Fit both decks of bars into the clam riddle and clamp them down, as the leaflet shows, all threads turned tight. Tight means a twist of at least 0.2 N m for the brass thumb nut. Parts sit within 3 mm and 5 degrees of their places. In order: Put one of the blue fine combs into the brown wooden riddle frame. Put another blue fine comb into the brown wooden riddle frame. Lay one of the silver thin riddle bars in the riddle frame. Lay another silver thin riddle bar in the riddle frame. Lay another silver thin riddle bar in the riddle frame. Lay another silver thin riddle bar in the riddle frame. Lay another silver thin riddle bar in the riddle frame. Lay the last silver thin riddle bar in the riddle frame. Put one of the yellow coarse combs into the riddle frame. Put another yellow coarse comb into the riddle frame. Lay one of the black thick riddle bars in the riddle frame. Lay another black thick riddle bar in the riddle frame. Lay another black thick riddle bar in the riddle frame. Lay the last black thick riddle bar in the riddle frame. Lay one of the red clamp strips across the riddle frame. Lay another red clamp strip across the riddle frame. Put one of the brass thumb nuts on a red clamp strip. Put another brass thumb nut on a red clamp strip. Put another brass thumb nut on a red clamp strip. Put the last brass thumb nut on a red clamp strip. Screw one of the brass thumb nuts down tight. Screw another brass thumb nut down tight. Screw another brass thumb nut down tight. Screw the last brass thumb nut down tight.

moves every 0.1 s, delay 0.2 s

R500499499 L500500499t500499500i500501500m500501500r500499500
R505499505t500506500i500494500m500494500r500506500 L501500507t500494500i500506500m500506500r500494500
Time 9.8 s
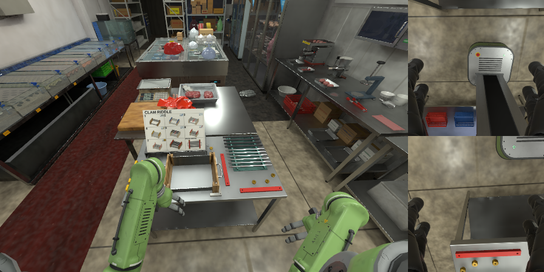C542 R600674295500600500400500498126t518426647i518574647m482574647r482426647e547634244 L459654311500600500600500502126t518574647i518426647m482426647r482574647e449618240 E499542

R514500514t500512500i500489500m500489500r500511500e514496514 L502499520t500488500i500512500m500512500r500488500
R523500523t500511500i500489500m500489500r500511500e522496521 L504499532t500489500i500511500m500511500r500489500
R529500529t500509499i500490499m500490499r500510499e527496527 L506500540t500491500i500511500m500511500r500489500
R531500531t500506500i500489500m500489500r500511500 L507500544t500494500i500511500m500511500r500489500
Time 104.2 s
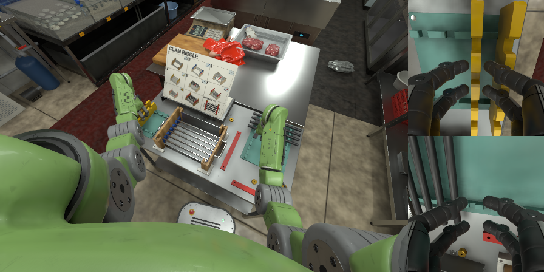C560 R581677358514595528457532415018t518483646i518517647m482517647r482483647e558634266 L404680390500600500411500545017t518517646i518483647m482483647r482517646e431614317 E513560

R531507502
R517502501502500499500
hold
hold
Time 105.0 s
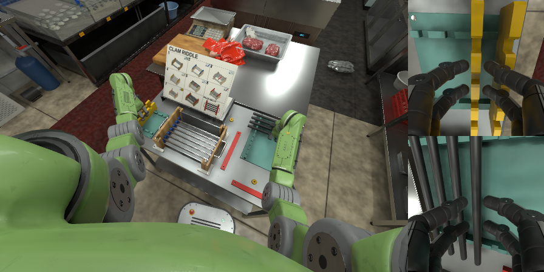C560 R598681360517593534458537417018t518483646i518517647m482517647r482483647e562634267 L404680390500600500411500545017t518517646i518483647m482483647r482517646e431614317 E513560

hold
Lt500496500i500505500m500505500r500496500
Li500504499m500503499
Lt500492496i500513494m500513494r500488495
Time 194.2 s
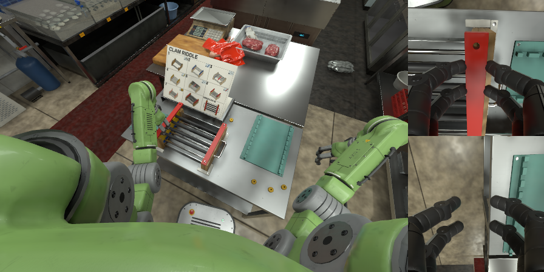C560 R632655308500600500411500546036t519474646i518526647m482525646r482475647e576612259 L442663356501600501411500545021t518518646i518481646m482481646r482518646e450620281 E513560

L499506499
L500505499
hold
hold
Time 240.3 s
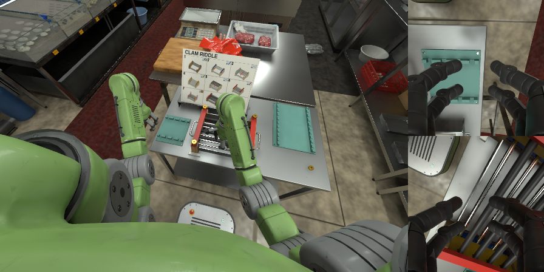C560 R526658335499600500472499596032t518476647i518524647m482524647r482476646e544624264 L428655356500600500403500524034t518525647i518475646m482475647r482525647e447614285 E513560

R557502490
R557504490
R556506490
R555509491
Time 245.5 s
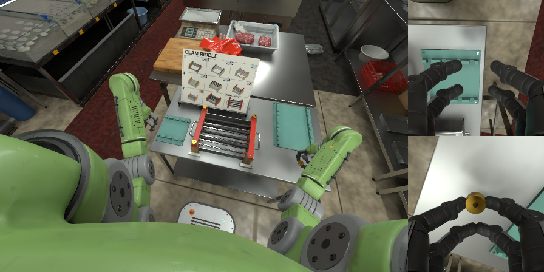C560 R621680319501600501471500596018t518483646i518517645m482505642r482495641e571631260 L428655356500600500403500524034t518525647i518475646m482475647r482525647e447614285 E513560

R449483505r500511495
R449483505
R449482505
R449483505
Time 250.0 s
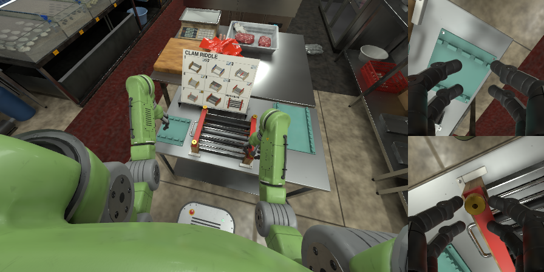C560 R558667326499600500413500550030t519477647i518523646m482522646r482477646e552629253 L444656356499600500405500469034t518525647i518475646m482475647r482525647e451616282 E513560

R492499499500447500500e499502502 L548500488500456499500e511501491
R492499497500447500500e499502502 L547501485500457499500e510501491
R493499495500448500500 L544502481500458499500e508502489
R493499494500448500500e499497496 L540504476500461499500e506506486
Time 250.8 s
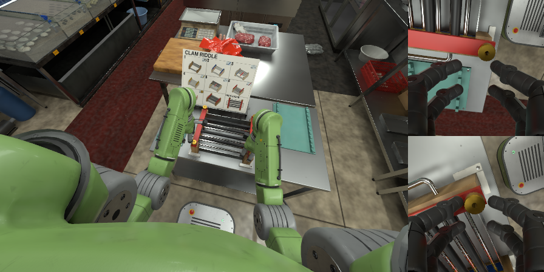C560 R552667324500600499452499412030t519477647i518523646m482522646r482477647e550628252 L480659342499600501492501400034t518525647i518475646m482475647r482525647e458619273 E513560

R500500491500447500500
R502500491500447500500
R504499492500448500500
R505499493500448500500
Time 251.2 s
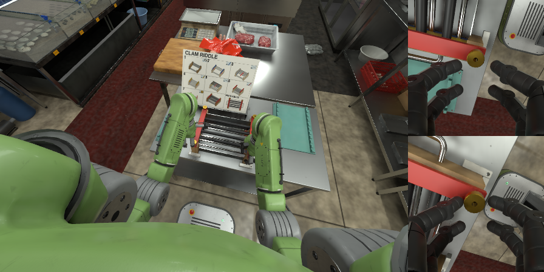C560 R552667321501600499530499405030t519477647i518523646m482522646r482477647e550625247 L481660339500600501498501400034t518525647i518475646m482475647r482525647e458621269 E513560

R505499494500452500500
R505500495500460500500
R503500497500473500500
R501499498500488500500
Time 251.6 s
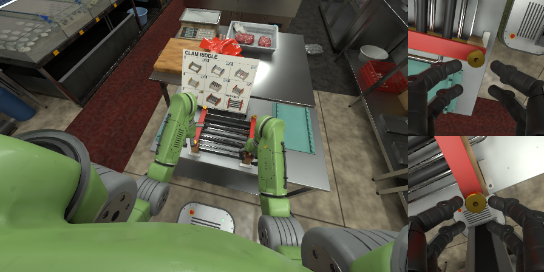C560 R554667318501600500586499449030t519477647i518523646m482522646r482477647e550621243 L481660339500600500498500400034t518525647i518475646m482475647r482525647e457621269 E513560

hold
R500500499
hold
L500503498t500499500i500502500m500502500r500498500
R500499499 L501510499t500495498i500507498m500508498r500492498
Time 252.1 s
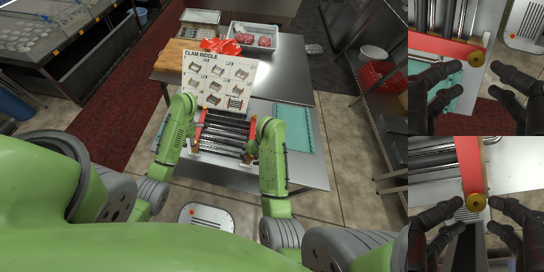C560 R555667318501600500594499465030t519477647i518523646m482522646r482477647e550620243 L481660339500600500498500400034t518525647i518475646m482475647r482525647e457621269 E513560

L501514499t500499500i500501500m500502500r500498500
L500514500i500500501m500499501r500501501
L500510499500499500500i500498501m500497501r500503501
L500504499
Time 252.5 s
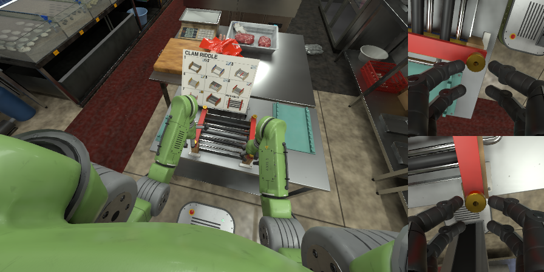C560 R555667318501600500594499465030t519477647i518523646m482522646r482477647e550620243 L482664339500600500498500400028t518522646i518478645m482480646r482520646e457623269 E513560

L500500499500500500500
hold
hold
Rt500505500i500495500m500496500r500505500 Lt500495500i500505500m500505500r500495500
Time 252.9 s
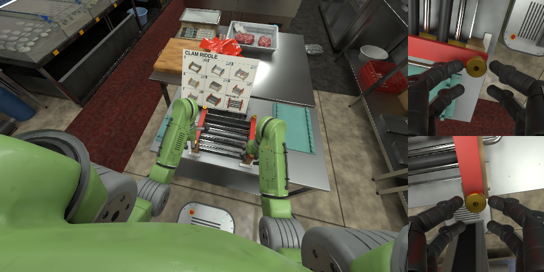C560 R555667318501600500593499465030t519477647i518523646m482522646r482477647e550620243 L482667339500600500499500400031t518524647i518477647m482477647r482523647e457625269 E513560

hold
Rt500505500i500495500r500505500 Lt500495500i500505500m500505500r500495500
Rt500501500i500495500m500496500r500505500 Li500502500m500505500r500495500
Ri500501500m500496501 Lt500494498i500508497m500508497r500492497
Rt500502499i500498499m500501500r500501499 Lt500484493i500523490m500521490r500479490
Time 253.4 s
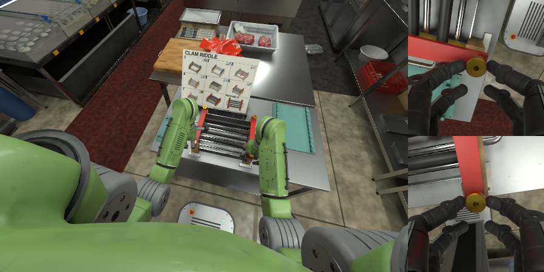C560 R555667318501600500593499465022t519481647i518519647m482518646r482483647e550620243 L482667339500600500499500400023t518519647i518480647m482482647r482518647e457625269 E513560

Rt500512496i500485494m500488495r500513495 Lt500476488i500535482m500530483r500470483
Rt500520491i500472487m500476487r500525487 Lt500476488i500535481m500524486r500476486
Rt500525488i500466482m500471484r500529484 Lt500475488i500535481m500521488r500479488
Rt500522489i500468484m500482490r500518489 Lt500476489i500534483
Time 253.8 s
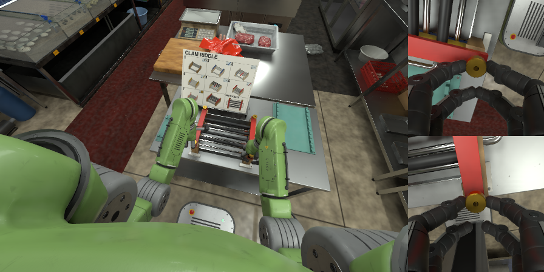C560 R555667318501600500593499465019t519483646i518518646m482511644r482491644e550620243 L482667339500600500499500400019t519517646i518483646m482495641r482505641e457625269 E513560

R499499500501507500500t500521490i500470485m500483492r500516491 L500499500500508500500i500533483m500520489r500480489
R497499501501520500500t499520491i500471486m500485493r500515492 L500499502500522500500t500477489
R495499503500535500500i500472487r500514493 L501499505500536500500t500478490i500532484m500519490r500481490
R494499504500547500500t500519492i500473488m500486493 L503499506500548500500t500479490i500531484m500518490r500482490
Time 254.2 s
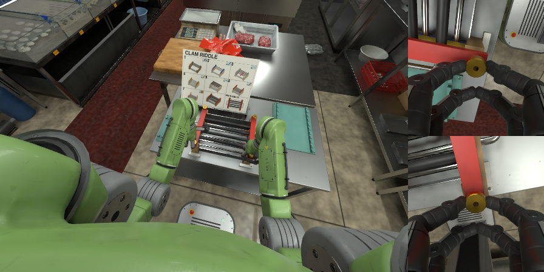C560 R554667318501600500590500457018t519483646i518517646m482506642r482496642e550620243 L482667340500600500489500401018t519517646i518482646m482495642r482505642e457625269 E513560

R495499506500553500500i500474488m500487493r500513493 L504499506500555500500t500479491i500530485m500517491r500483491
R496499507501554500500t501518493i500474489m500488495r500512494 L506499505500558499500t500480491i500530486m500516491r500484491
R498499507501555500500i500475489 L507499504500558499500i500529487m500516492r500484492e502489503
R500499507500555500500t500517493m500489495r500511495 L508499502501557500500t500481492i500528487m500515492r500485492e502488502
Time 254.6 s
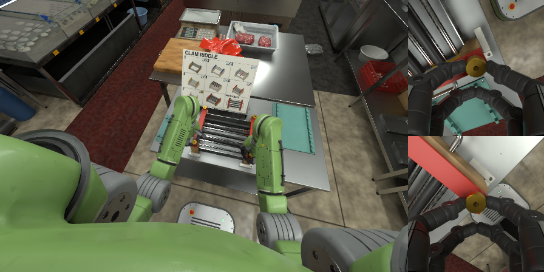C560 R552667321501600500531500405018t518483646i518517646m482506642r482495642e550624246 L484667343500600500419500442019t519517646i518482646m482495642r482505642e458621272 E513560

R501499507500555500500t500516493i500477490m500490495r500510495 L509499500501558500500e502489501
R503499507500555500500t500515494i500479491m500492496r500509496e501503509 L509499498500558500500e502491501
R505499506500556500500i500480492r500508496e501499508 L508499496500558500500t500482493i500527488m500514493r500486493e502496500
R506499505500556500500t500514495i500481493m500493497r500507497e501499506 L508499494500558500500m500513493r500487493e501500499
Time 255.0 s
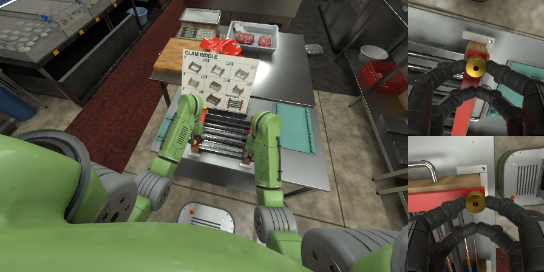C560 R552667325500600499451500413018t518483647i518517646m482506643r482495642e550627251 L487667343500600500403500524019t519517646i518482646m482495642r482505642e459616272 E513560

R506499503501555500500m500494497e502500505 L506499492500557500500t500483493i500526489m500513494r500487494e500501497
R507499501500554500500t500513495i499482493r500506498e502500503 L505499491500557500500i500525489m500512494r500488494e499501496
R508499500500555500500i499483493m500495498r500505497e502500503 L503499490500558500500t500484493i500524490m500511495r500489495e499500495
R508499498500555500500t501512495i499484494m500496498r500505498e502500501 L501500490500558500500i500523490e498501494
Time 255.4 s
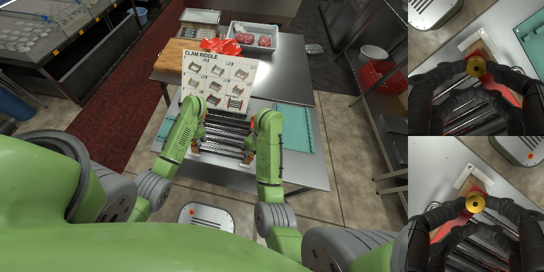C560 R554667327500600500406500467019t518482647i518517646m482507643r482495643e550627253 L490667341500600500446500584019t518517646i518482646m482495642r482505642e459616271 E513560

R507499496500555500500i499484494r500504498e502500499 L499500490500558500500m500510495r500490495e497502494
R507499495500555500500i499485494m500497498e501500498 L497499490500557500500e497502493
R506499493500556500500i499485494e501499496 L495499491500558500500e497502493
R504499492500555500500i499484494m500496498e500500494 L494499492500558500500e497501494
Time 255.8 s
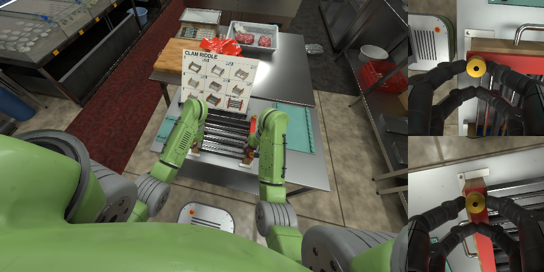C560 R558667326500600500412500547019t518482647i518517647m482507643r482495643e551627253 L490667338500600500530500595019t518517646i518482646m482494642r482506642e458616269 E513560

R503499491500555500500t500513495i499482493m500494498r500506497e500501494 L492499493500558500500i500522490e497501495
R501499490500555500500t500514495i499481493e500501493 L491499495500557500500t500485494i500522491e497500495
R499499490500556500500i499481493r500507497e499500492 L491499497500558500500e498501497
R497499491500556500500i499481492r500506497e499500492 L490499499500558500500e498501498
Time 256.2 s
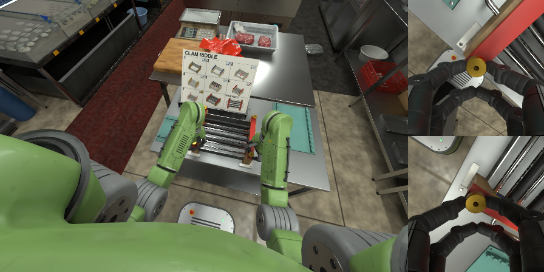C560 R561667323500600500485500599019t518483647i518517647m482507643r482495643e551627250 L487667335500600500596500529019t518517646i518482646m482494642r482506642e456617265 E513560

R496499492500550500500t500512495i499482493r500505498e499501494 L491499500500552500500e499500499
R496499494500541500500i499483493m500496498r500504498e499503495 L493499501500543500500e499497500
R496499496500527500500t501511496i499484494 L495499501500529500500e500495500
R498499498500512500500i499485495m500497499r500503499 L498499500500514500500m500509496r500491496
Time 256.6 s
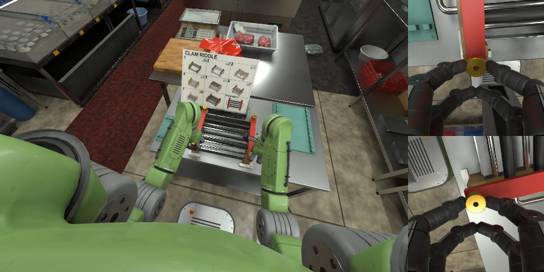C560 R560667320500600500550500586019t518483647i518518647m482507643r482495643e551628247 L484667335500600500592500461019t519517646i518482646m482494642r482506642e456617264 E513560

Ri498485495
Ri498485495
Ri498485495
Rt500506498i499492497m500498499r500502499 Lt500493497i500511496m500505498r500495498
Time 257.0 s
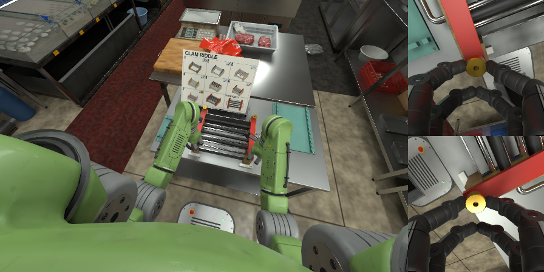C560 R560668320500600500565500576019t519483647i518518647m482508643r482494643e551629247 L484667335500600500583500444019t519517646i518482646m482494643r482506643e456616265 E513560

Rt499500500i500499500m500499500r500501500 L500499499500499500500t500501500i500501500m500501500r500499500
R499499500500492500500t500499500i500501500m500501500r500499500 L500499498500492500500i500499500m500499500r500501500
R501499502500481500500t500499500i500501500m500502500r500498500 L502500498500482500500t500501500i500499500m500498500r500502500
R502500504500469500500t501498500i500502500m500503500r500497500 L505500498500469500500t500501500i500498500m500498500r500502500
R502500506500456500500t500497500i500502500m500503500r500497500 L507499498500456500500t500502500i500497500m500497500r500503500
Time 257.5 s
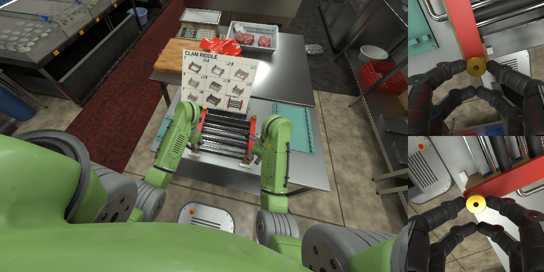C560 R560667320500600500554500584023t518481647i518520647m482509643r482493643e551628247 L484667335500600500590500456023t519520647i518481647m482492643r482508643e456617265 E513560

R501499507500447500500t500495499i500505499m500509501r500489501 L507499498500448500500t500504500i500496500m500490502r500510502
R500499507501445500500t500497499i500503499m500510502r500488502 L508500499500445500500t500502500i500498500m500489503r500511503
R499499507501445500500t500499500i500501500m500509503r500489503 L508500501500445500500t500501500m500490503r500510503
R497499507500445500500m500506502e500488505 L507499503500445500500m500494502r500506502
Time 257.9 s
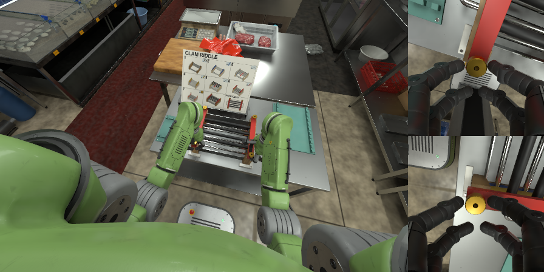C560 R561667323500600500494500600030t518477647i518523647m482515644r482486644e551626249 L487667335500600500599500517029t519522647i518477647m482486644r482514644e457620265 E513560

R495499506500445500500t500501500e500487505 L506499505500444500500m500496501r500504501
R493499505500445500500r500498501e499490503 L505500506500445500500
R492500503500445500500e499491502 L503500507500445500500
R492499502500446500500r500499500e499490501 L502499507500445500500
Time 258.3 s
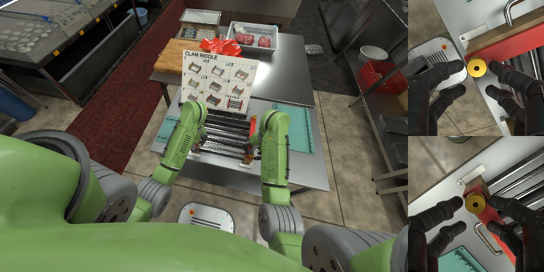C560 R559668326500600500422500563030t518477647i518523647m482522646r482478646e551621251 L490668337500600500554500584030t519523647i518477647m482478647r482522647e458624269 E513560

R491499500500446500500e498491499 L500499507500445500500e503504509
R491499498500445500500 L498499507500446500500e502501508
R492499497501445500500e499497497 L496499507500446500500e501500506
R493500495500446500500e499502496 L495500506500445500500e500500505
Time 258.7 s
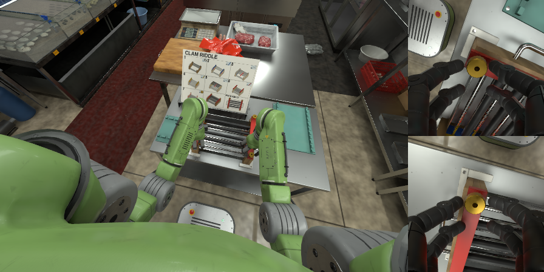C560 R555668327500600499403500475030t518477647i518523647m482522646r482477647e550616251 L490668340500600500465500594030t519523647i518477647m482478647r482522647e460628273 E513560

R493499494500446500500e499503495 L494500505500445500500e500501503
R494499493500445500500e499502494 L493499504500445500500e499500502
R496500491500445500500e499501493 L492499502500445500500e498501500
R498500490500445500500e500501492 L491499500500445500500e498500499
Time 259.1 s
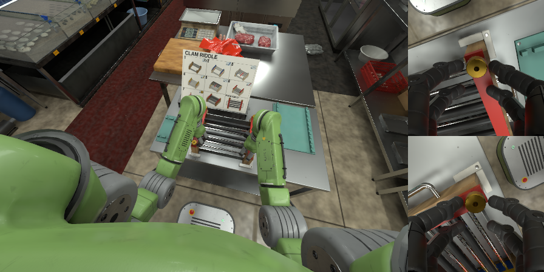C560 R552667325500600500443500418030t518477647i518523647m482522646r482477647e550616249 L488667343500600500412500547030t519523647i518477647m482478647r482522647e460627275 E513560

R500499490500445500500e500502492 L491499498500445500500e498501498
R501499491500445500500e500501493 L492499497500445500500e497501496
R503500492500445500500e500501494 L493500495500445500500e497500495
R504500492500445500500e500502494 L493500494500445501500e497499493
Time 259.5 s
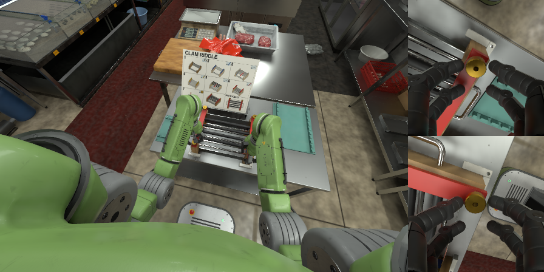C560 R552667321501600500522500402030t518477647i518523647m482522646r482477647e550617246 L485667343500600500406500466030t519523647i518477647m482478647r482522647e460627274 E513560

R506500493500445500500e500502495 L494500493500445501500e497500493
R507499494500445500500e501501496 L496499492500445500500e497500492
R507499496500450500500e501502498 L498499492500450500500e497500493
R506500497500459500500 L499500492500459500500e498502496
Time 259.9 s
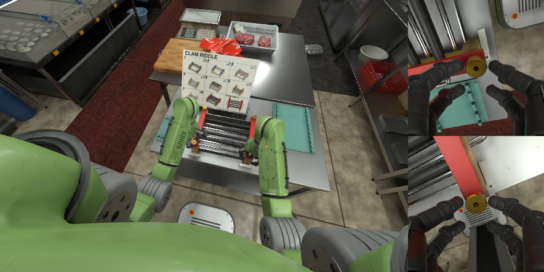C560 R554668319500600501587500450030t518477647i518523647m482522646r482477647e550618243 L482667341500600500461500408030t519523647i518477647m482478647r482522647e458628272 E513560

R504500499500473499500 L500500495500472500500e499503498
R502499499500487499500 L500499497500487500500e500502500
hold
hold
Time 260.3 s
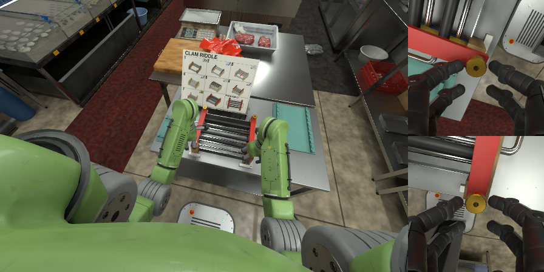C560 R556667318500600501600500501030t518477647i518523647m482522646r482477647e550617242 L482667339500600500513500401030t519523647i518477647m482478647r482522647e458628270 E513560

hold
Rt500505500i500494500m500496501r500505500 Lt500495500i500506500m500506500r500494500
hold
Rt500505500i500494500m500495500r500505500 Lt500495500i500506500m500506500r500494500
Rt500501500i500495500m500495500r500505500 Lt500495499i500507498m500506498r500494498
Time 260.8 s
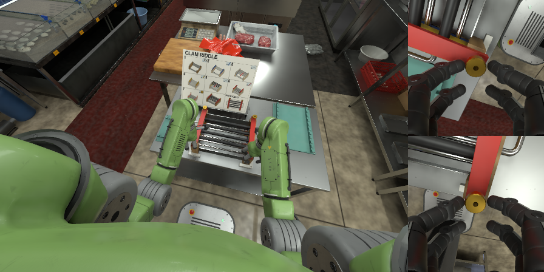C560 R556667318501600501600499502025t518480647i518521647m482521647r482479647e550617242 L482667338500600500514500401025t519520647i518479647m482480647r482520647e458628269 E513560

Rt500510496i500485494m500486494r500513495 Lt500486494i500522491m500519491r500481491
Rt500519491i500472486m500474487r500525487 Lt500478489i500533483m500529484r500471484
R498500499500508500500t500523489i500467482m500473484r500527485 L500500501500508500500i500531484m500522488r500478488
R496499499500521500500t500521490i500470484m500484491r500516491 L499499503500521500500t500480491i500530485m500516492r500484492
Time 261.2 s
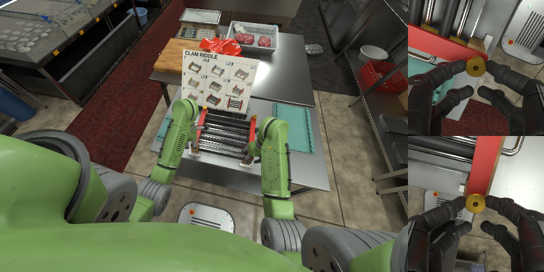C560 R556667318501600500600499502019t518482646i518517647m482509644r482490644e550617242 L482667338500600500514500401020t519517646i518481647m482494642r482506642e458628269 E513560

R494499500500536501500t500520491i500471485m500485492r500515492 L500499505500535500500t500481492i500529487m500515493r500485493
R492499502500548501500t500519492i500472486m500486493r500514493 L502499506501548500500i500528487
R492499504500555500500 L503499507501555499500i500527488m500514493r500486493
R493499505500557500500 L505500506500556499500t500482493i500526489m500513494r500487494
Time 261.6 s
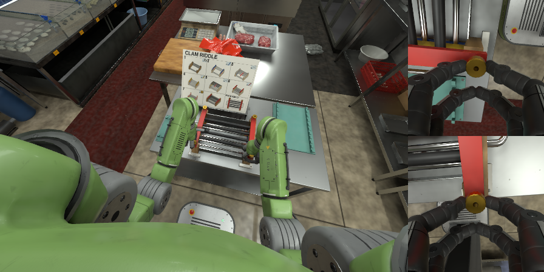C560 R555667318500600500593500463018t518483646i518517646m482505641r482494641e550619242 L482667340499600500475500403019t519517646i518482646m482495642r482505642e458627271 E513560

R494499506500557500500 L506499505500556500500t500483493i500525489m500512494r500488494
R496499507500557500500t500518492i500474487m500487494r500513494 L507499504500556500500
R498499508500557500500m500488494r500512494 L508499502500557500500t500484494i500523490m500511495r500489495
R500499508501557500500t500517493 L509499500501557500500t500485494i500523491m500510496r500490496e502486500
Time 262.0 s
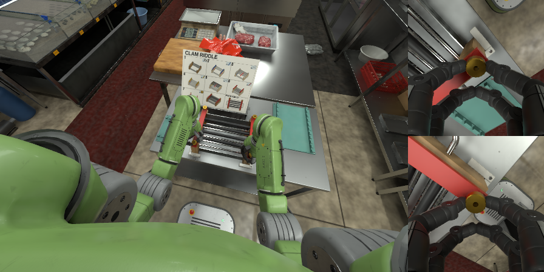C560 R552667321500600500534500406018t518483646i518517646m482505642r482494642e550623246 L484667343500600500411500454019t519517646i518482646m482494643r482505643e459624273 E513560

R502499507501557500500i500475488 L509499498501556500500i500522491m500509496r500491496e501486498
R504499507500557500500 L508499496500556499500t500485494i500521492e501488498
R505499506500557500500t500517493m500489495r500511495e501500509 L507499494500556499500t500486495i500520492m500508496r500492496e500495500
R506499505500557500500i500476489 L506499493500556500500t500487495m500507497r500493497e500495496
